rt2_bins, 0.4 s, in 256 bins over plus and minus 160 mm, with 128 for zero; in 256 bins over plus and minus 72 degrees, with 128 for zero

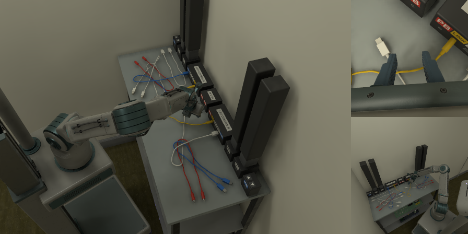R 595 -115 74, 38 18 -91, 43 -90 0, 40. Base. Camera -1 -788 1168, 37 50 -78, 81 -59 0

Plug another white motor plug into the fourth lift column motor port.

0 125 168 112 129 128 164 163 128 128 128
